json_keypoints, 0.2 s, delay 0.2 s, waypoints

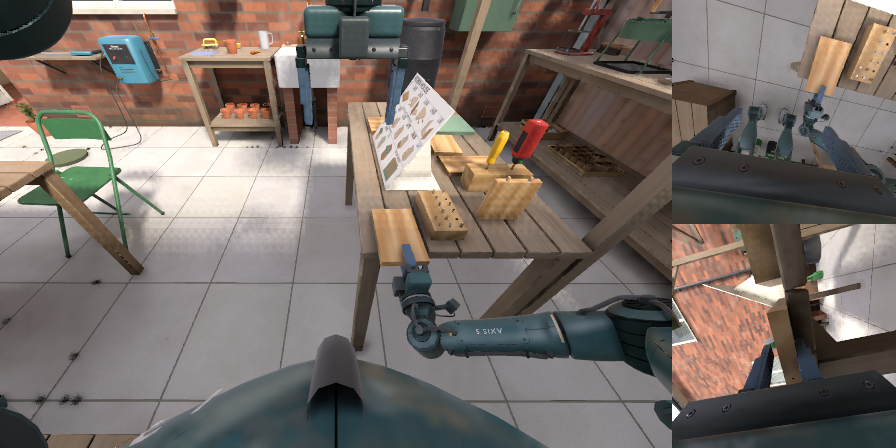R 504 -177 16, 100 -1 0, 0 -1 -100, 31. L 485 -20 367, 0 0 -100, 0 -100 0, 110. Base. Head 0 44. Camera 112 0 501, 72 0 -70, 0 -100 0
{"right": {"points": [383.8, -175.8, 15.3, 503.8, -176.4, 40.8, 503.8, -176.8, -9.8]}, "left": {"points": [485.0, -19.6, 487.3, 484.9, -84.6, 367.3, 484.9, 45.4, 367.3]}, "base": [0.0, 0.0, 0.000], "head": [0.000, 0.768]}

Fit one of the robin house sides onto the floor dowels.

{"right": {"points": [386.8, -175.8, 16.1, 506.7, -176.4, 41.7, 506.9, -176.8, -8.8]}, "left": {"points": [484.9, -19.5, 487.4, 484.8, -84.6, 367.4, 484.8, 45.4, 367.4]}, "base": [0.4, -0.3, 0.000]}
